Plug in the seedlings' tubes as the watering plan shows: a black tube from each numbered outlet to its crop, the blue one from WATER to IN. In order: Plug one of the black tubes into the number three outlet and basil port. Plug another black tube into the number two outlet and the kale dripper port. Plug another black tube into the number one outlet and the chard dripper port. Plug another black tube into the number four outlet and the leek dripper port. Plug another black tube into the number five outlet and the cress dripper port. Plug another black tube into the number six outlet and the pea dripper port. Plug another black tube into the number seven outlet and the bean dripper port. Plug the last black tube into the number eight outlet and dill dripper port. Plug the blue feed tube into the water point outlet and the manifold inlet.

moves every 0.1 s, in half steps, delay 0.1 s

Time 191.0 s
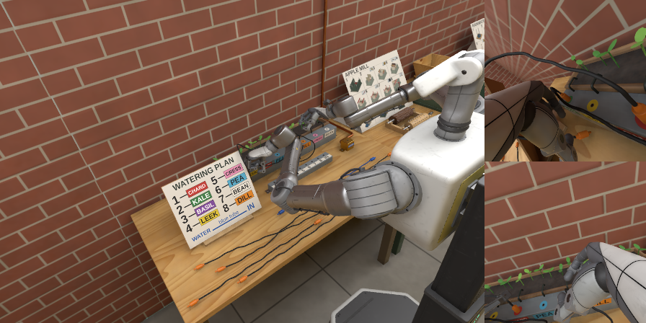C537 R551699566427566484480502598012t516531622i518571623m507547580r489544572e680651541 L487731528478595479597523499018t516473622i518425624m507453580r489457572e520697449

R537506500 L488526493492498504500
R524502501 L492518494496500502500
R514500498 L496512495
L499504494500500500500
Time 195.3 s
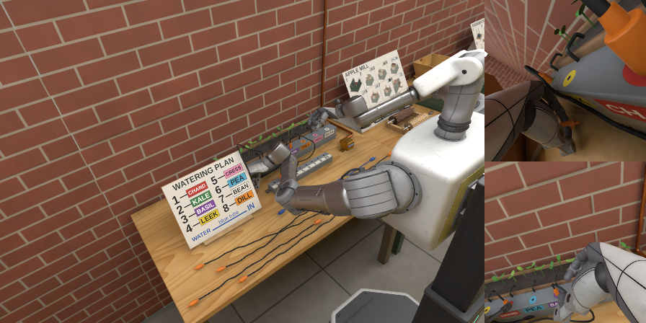C537 R561701567427566483480502598012t516531622i518571623m507547580r489544572e689650539 L481750523477593471597525501000t518462622i519438623m507453574r489457567e523699449

Lt502478491m500500497r500499497
L500494497500502500500t502478491m500500497r500499497
L500488497t502478491m500500497r500499497
L501480496500502500500t502478491m500499497
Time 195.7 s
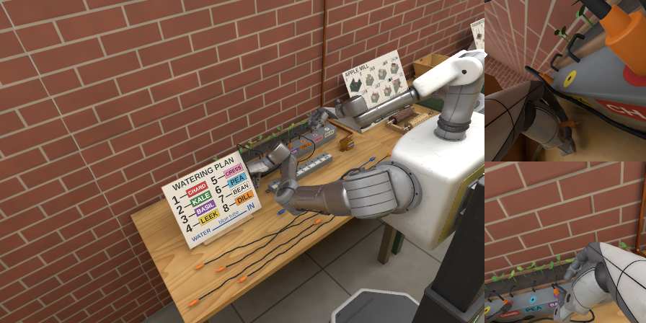C537 R561701567427566483480502598012t516531622i518571623m507547580r489544572e689650539 L481749523476593471597525500000t518462622i519438623m507453570r489455562e522699448

L501470496497504500500t502478491r500499498
L504462495496508502500t502478491r500498499
L508458496493512502500t502478491i505522487m500499499
L513454492492514504500t502478491
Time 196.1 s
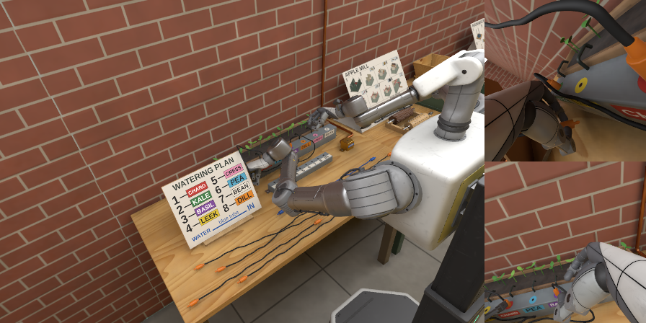C537 R560701567427566483480502598012t516531622i518571623m507547580r489544572e689650539 L482743522474592470597526495001t518462622i519438623m507452568r489453560e520699447

L517450490490518503500t502478490
L521448488489522504500t502478490e476494489
L525446486485524506500t502478490e474492491
L534448485482526507500t502478491e489502492
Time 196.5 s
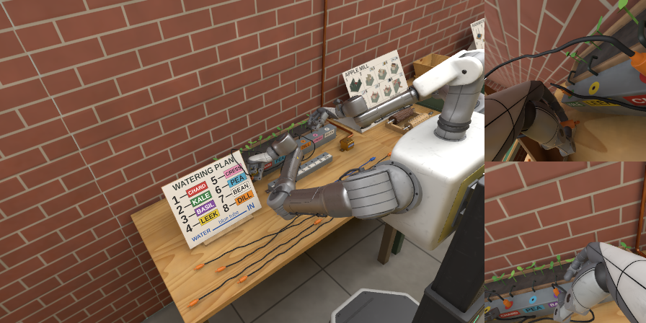C537 R561701567427566483480502598012t516531622i518571623m507547580r489544572e689650539 L486731520465588468593528476001t518462622i519438623m507451568r489453560e514699443

L538454486482528507500t502478491e511520488
L538462486482530507500t502478491e516524485
L538470486482532507500t502478491e508518486
L537480488481532508500t502478491e508518486
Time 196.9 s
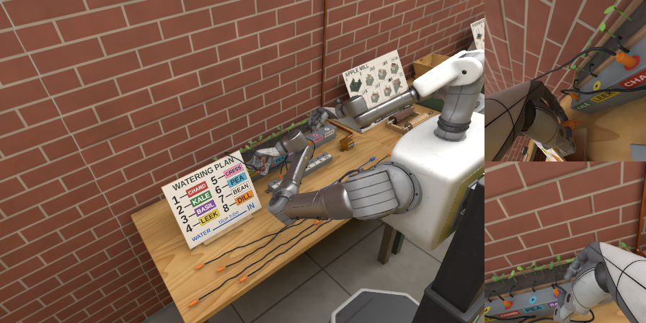C537 R561701567427566483480502598012t516531622i518571623m507547580r489544572e689650539 L494722518453582466583528453001t518462622i519438623m507451567r489453560e515703439

L534488491481532508500t502478491e515522486
L534494495481532508500t502478491e521526486
L530498500482532507500t502478491e518522486
L526506502482532507500t502478491e516522485
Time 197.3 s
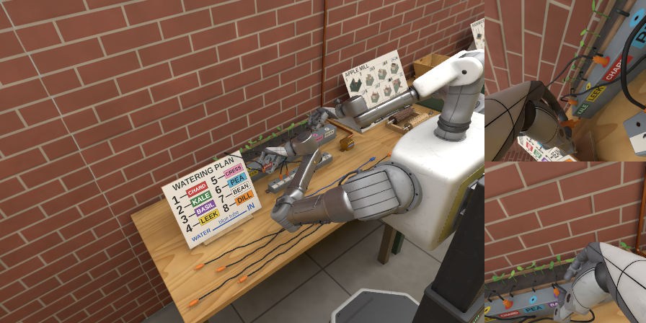C537 R561701567427566483480502598012t516531622i518571623m507547580r489544572e689650539 L501720517440574468567525430001t518462622i519438623m507451567r489453560e518708436

L524512505484532508500t502478491e506516485
L522520507484532508500t502478491
L521520508482532507500t502478491
L520522510482532507500t502478491
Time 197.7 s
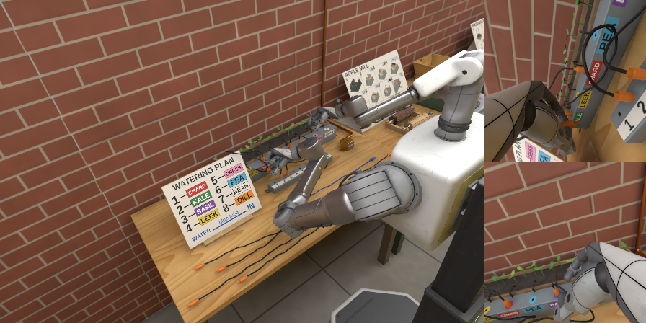C537 R561701567427566483480502598012t516531622i518571623m507547580r489544572e689650539 L505723520430567474550519415001t518462622i519438623m507451567r489453560e518711433

L518524509482532507500t502478491
L517524508485530506500t502478491
L514524505486528505500t502478491
L511524506489524504500t502478491
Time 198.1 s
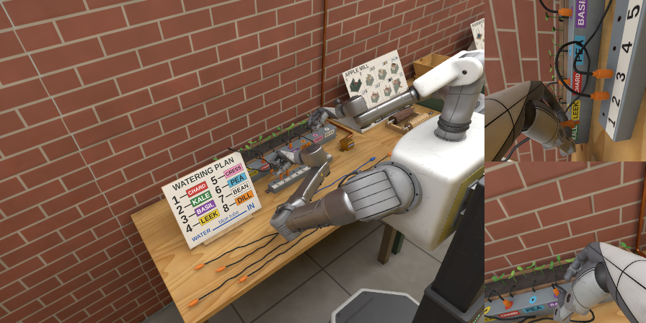C537 R561701567427566483480502598012t516531622i518571623m507547580r489544572e689650539 L509729523421559484526508404001t518462622i519438623m507451567r489453560e515711430

L509522504490520503500t502478491
L506520502492516504500t502478491
L502518501493512502500t502478491
L500518500494510501500t502478490
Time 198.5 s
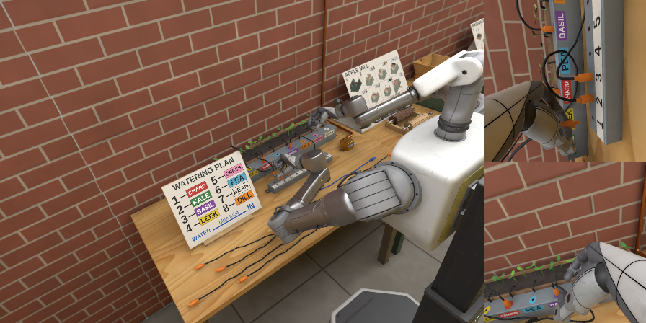C537 R561701567427566483480502598012t516531622i518571623m507547580r489544572e689650539 L510733524418556490513502401001t518462622i519438623m507451567r489453560e513711428

L498514499t502478490
L497510498t502478490
L497508498500502500500t502478491
Lt502478491
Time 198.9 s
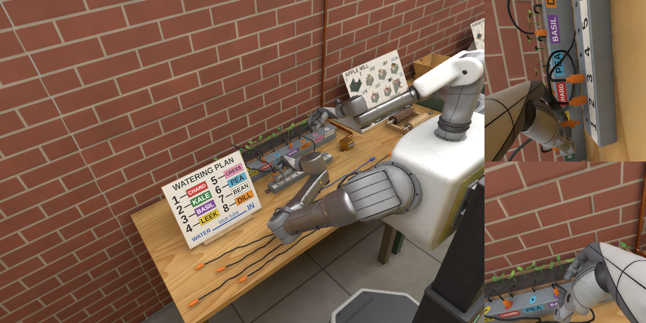C537 R561701567427566483480502598012t516531622i518571623m507547580r489544572e689650539 L510736525418556492511501401001t518462621i519438623m507451567r489453560e513711427

Lt502478491
Lt502478491
Lt502478491
Lt502478491
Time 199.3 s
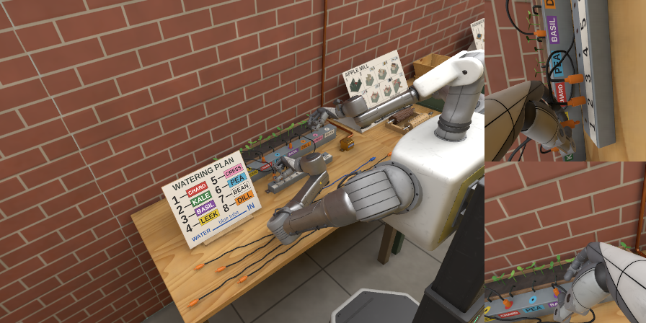C537 R561701567427566483480502598012t516531622i518571623m507547580r489544572e689650539 L510736525418556492510501401001t518462622i519438623m507451567r489453560e513711427

Lt502478491
Lt502478491
Lt502478491
Lt502478491
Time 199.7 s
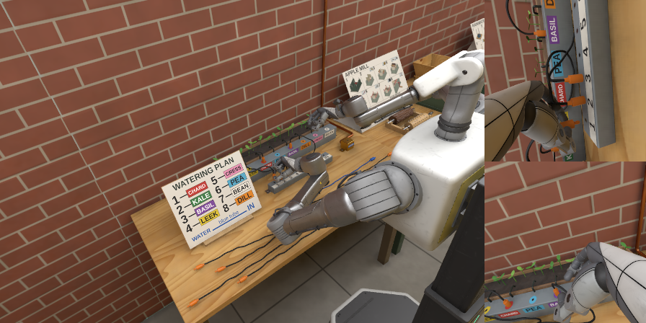C537 R561701567427566483480502598012t516531622i518571623m507547580r489544572e689650539 L510736524418556492510501401001t518462622i519438623m507451567r489453560e513711427

Lt502478490
Lt502478490
Lt502478491
Lt502478491
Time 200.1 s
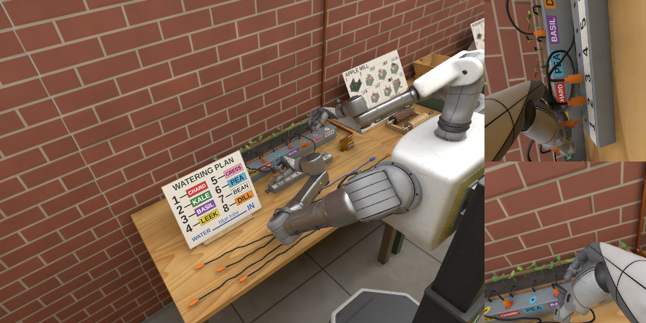C537 R561701567427566483480502598012t516531622i518571623m507547580r489544572e689650539 L510736524418556492510501401001t518462621i519438623m507451567r489453560e513711427

L498500496t502478491
L497502498t502478491
L497504498t502478491
L497508498t502478491
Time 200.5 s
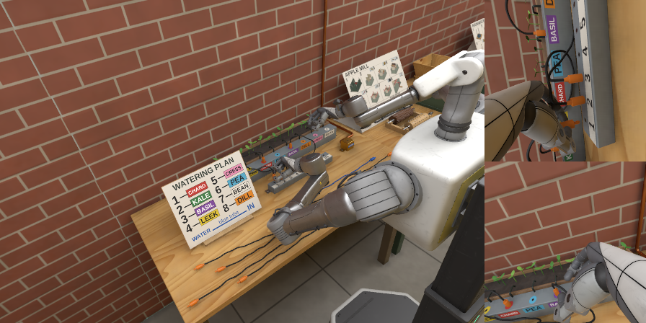C537 R561701567427566483480502598012t516531622i518571623m507547580r489544572e689650539 L510737525418556492510501401001t518462622i519438623m507451567r489453560e513711427

L497510498t502478491
L497512498t502478491e499496504
L498512496t502478491
L496512495t502478491
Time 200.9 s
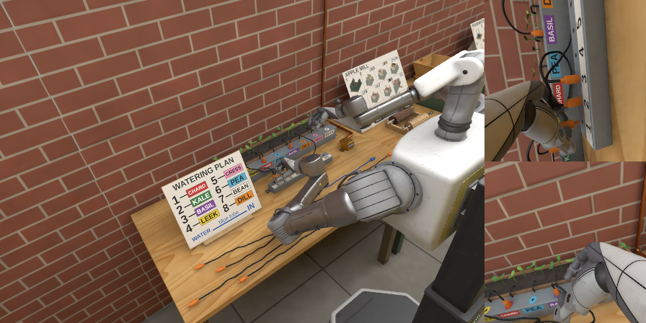C537 R561701567427566483480502598012t516531622i518571623m507547580r489544572e689650539 L510738525418556492510501401001t518462622i519438623m507451567r489453560e513711427

L496512495t502478491
Lt502478490
L497506498t502478490
L497504498t502478491
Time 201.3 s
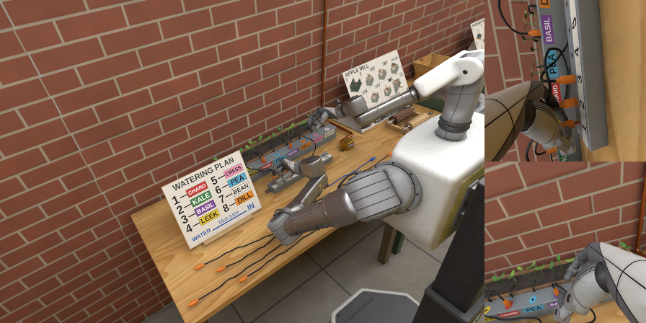C537 R561701567427566483480502598012t516531622i518571623m507547580r489544572e688650539 L510740525418556492510501401001t518462621i519438623m507451567r489453560e513711426

Lt502478491
Lt502478491
Lt502478491
L498504496t502478491
L500508497t502478491
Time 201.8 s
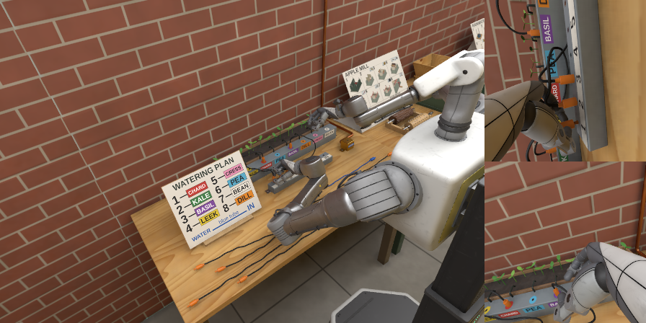C537 R561701567427566483480502598012t516531622i518571623m507547580r489544572e689650539 L510740525417556492510501401001t518462622i519438623m507451567r489453560e513711426

L500512497t502478491
L500516497t502478491
L500516497t502478491
L498518496t502478491
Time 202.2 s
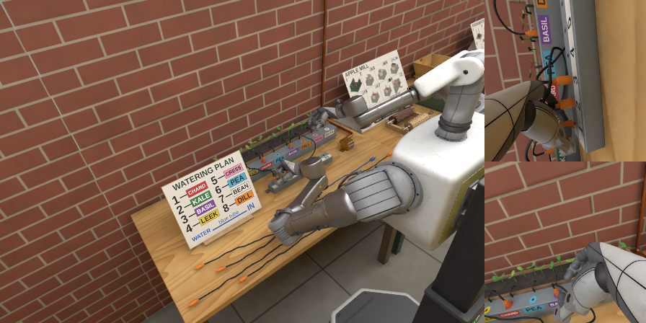C537 R561700566427566483480502598012t516531622i518571623m507547580r489544572e688650539 L510742525417556492510501401001t518462621i519438623m507451567r489453560e514712426

L497522498t502478491
L497526498t502478491
L498522496t502478491
Lt502478491
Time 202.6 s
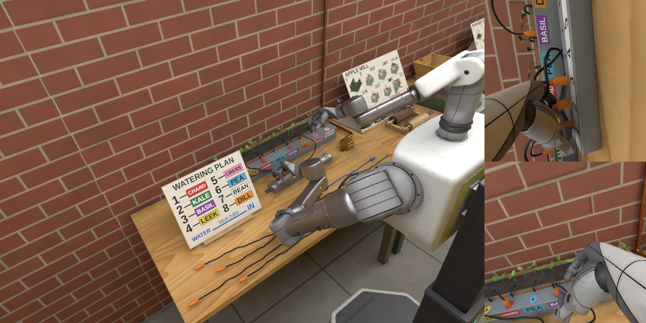C537 R561700566427566483480502598012t516531622i518571623m507547580r489544572e688650539 L510743525418556493510502401001t518462621i519438623m507451567r489453560e514712426

Lt502478491
Lt502478491
Lt502478491
Lt502478491
Lt502478491
L498516496t502478491
L498506496t502478491
L498498496t502479492i504520488r500501500
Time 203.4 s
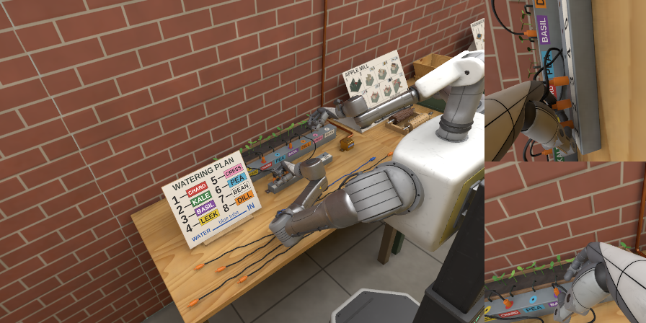C537 R561701567427566483480502598012t516531622i518571623m507547580r489544572e688650539 L510743525418557493510502401001t518462621i519438623m507451567r489453560e514712426

Lt501487496i503512493m500501504r500502503
L498500496t499499499i500499498m500502508r500503507
Lt499506500i498492500m500501507r500501506
Lt499508501i498492501m500501508r500501506
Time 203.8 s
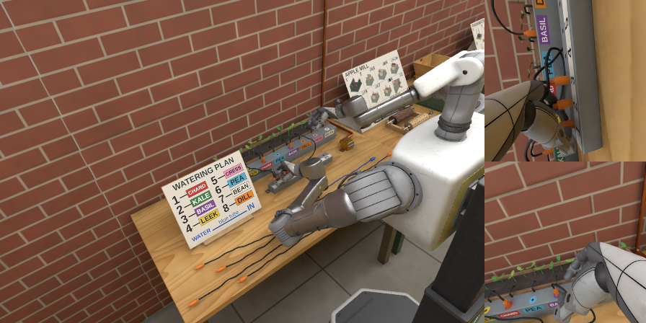C537 R561701567427566483480502598012t516531622i518571623m507547580r489544572e689650539 L510743525418556492510501401003t517464621i519435623m507453574r489456566e514712426

Lt499508501i499493501m500500506r500501505
Lt500503501i499495501m500501503
Li499497500m500499502
L500498497t500499500
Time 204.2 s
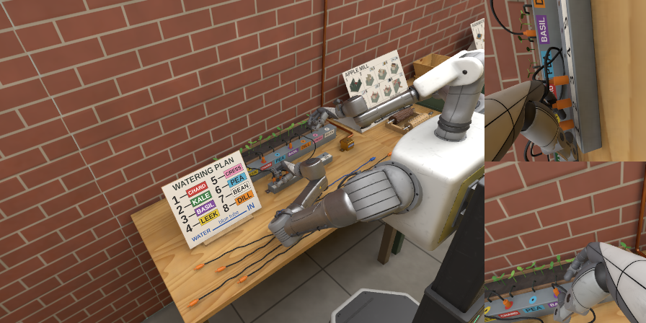C537 R561701567427566483480502598012t516531622i518571623m507547580r489544572e689650539 L510743525418556492510501401013t516470622i517427624m507454580r489457571e514712426

L500494497i499500500
L501488498i500501500
L504480498i500502500
L511474498i500502499
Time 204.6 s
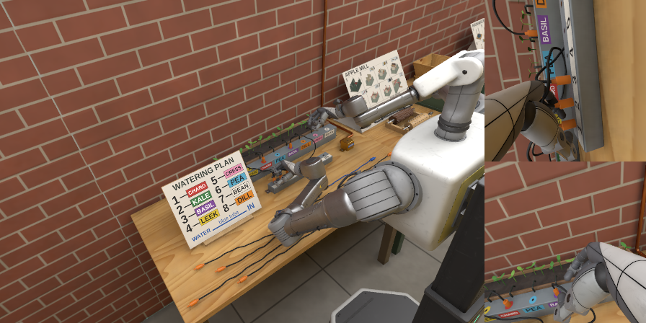C537 R560701567427566483480502598012t516531622i518571623m507547580r489544572e689650539 L510741524418556492510501401013t516469622i517427624m507453581r489457571e514712426

L520470497i500502499
L531468496e508494519
L540468493i500501500
L548466489
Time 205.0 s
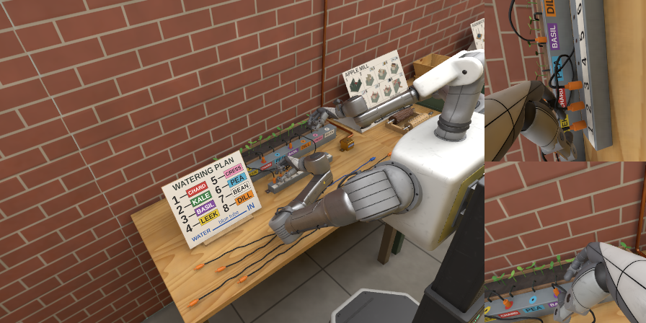C537 R561701567427566483480502598012t516531622i518571623m507547580r489544572e689650539 L516734524417556492510501400013t516469622i518429623m507453581r489457571e515711429

L555460486500498500500
L559452482
L556444479i500501500
L550442477
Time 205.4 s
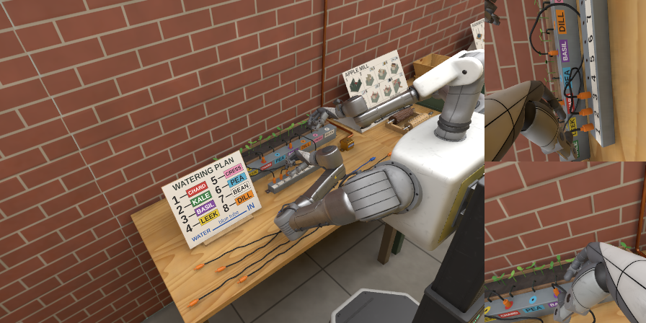C537 R561701567427566483480502598012t516531622i518571623m507547580r489544572e689650539 L529725521418556492510501401012t516469622i518429624m507453581r489457571e521712433

L541444478e515490526
L532452481
L521464486
L513476490
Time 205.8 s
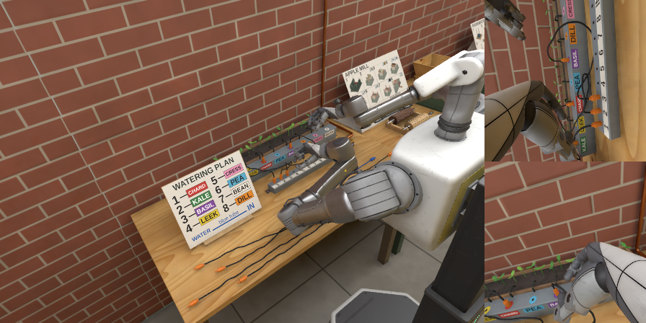C537 R561701567427566483480502598012t516531622i518571623m507547580r489544572e688650539 L536715517418556492510501401012t516469622i518429624m507453581r489457571e523711437

L506488495
hold
hold
hold
hold
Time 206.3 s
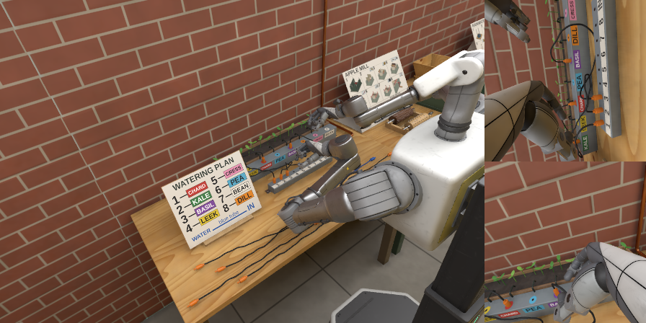C537 R561701567427566483480502598012t516531622i518571623m507547580r489544572e688650539 L537713517418556492511501401012t516469622i518429624m507453581r489457571e524711437

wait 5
B497497500
B490490500
B479479500
B470469500
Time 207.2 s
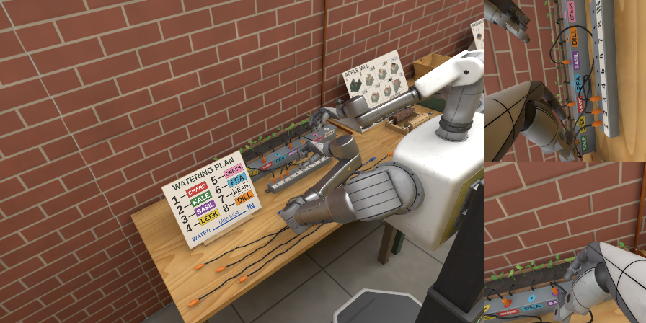C537 R563701566427567483480502598012t516531622i518571623m507547580r489544572e691650538 L539714516418556492511501401012t516469622i518429624m507453581r489457571e527711437

B463463501
B460460501
B460460500
B465465500
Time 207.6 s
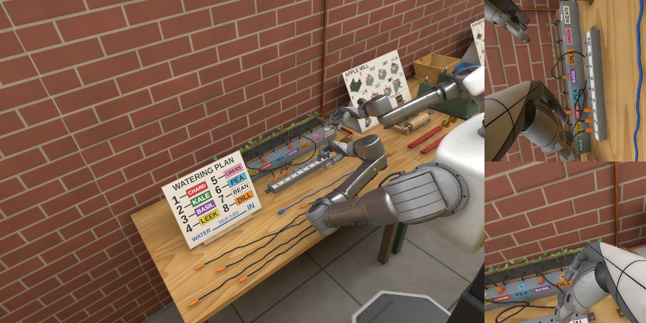C537 R590700560427566483480502598012t516531622i518571623m507547580r489544572e718650532 L566713510417556492511501401012t516469622i518429624m507453581r489457571e553711431

B473472500
B482482500
hold
hold
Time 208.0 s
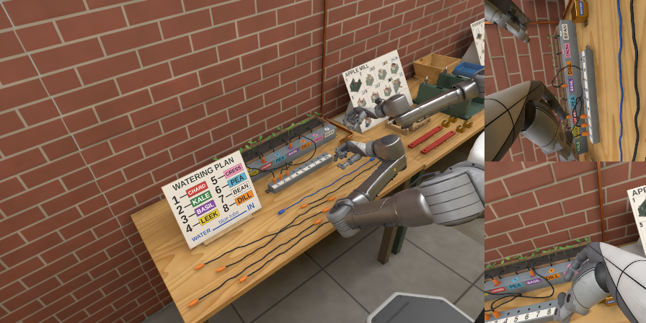C537 R601701558427566483479502598012t516531622i518571623m507547580r489544572e728650530 L577713508417556491511501401012t516469622i518429624m507453581r489457571e564711428

hold
hold
hold
hold
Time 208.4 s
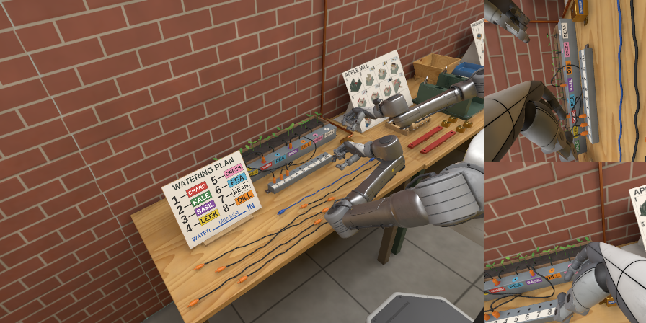C537 R600701558427566483480502598012t516531622i518571623m507547580r489544572e728650530 L576713508418556491511501401012t516469622i518429624m507453581r489457571e564711429

hold
hold
hold
hold
